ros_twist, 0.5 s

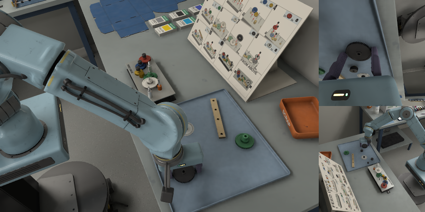R 468 -383 17, 0 -1 -100, -98 20 0, 63. Base. Camera 396 -674 589, 16 67 -73, 92 -36 -12

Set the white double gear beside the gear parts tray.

twist: {linear: {x: 0.000, y: 0.001, z: 0.023}, angular: {x: 0.00, y: 0.00, z: 0.00}}
gripper: {position: 0.063}
cmd_vel: {linear: {x: 0.000, y: 0.000}, angular: {z: 0.000}}
